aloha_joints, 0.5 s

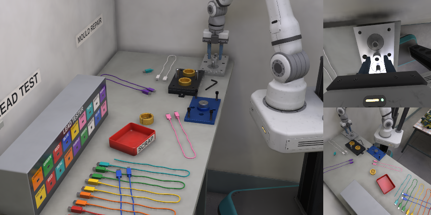R joints 64 20 120 0 40 45, 251 -395 55, 0 1 -100, -94 34 0, 38. Torso joints 427. Camera 700 1520 881, -9 -87 -49, -99 11 -1
[1.123, 0.357, 2.090, 0.008, 0.703, 0.790, 0.35, 0.427]

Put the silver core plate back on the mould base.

[1.123, 0.387, 2.102, 0.009, 0.659, 0.789, 0.35, 0.427]
